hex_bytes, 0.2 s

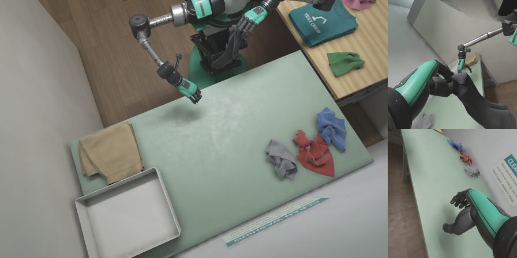R -40 1084 513, 0 100 1, 93 0 -37, 60, tips 15 9 124, 21 84 126, 4 84 125, -12 85 122, -27 87 109. L 194 905 737, -43 82 -37, 62 57 54, 0, tips 17 -49 120, 21 -63 126, 4 -61 125, -12 -54 122, -27 -56 109. Base. Camera 1206, -2 96 29, 100 2 0

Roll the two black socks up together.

8008008008008008005FF800800800800800800800800800800800800800800800800800800800800800FFF800800800800800800800800800800800800800800800800800800
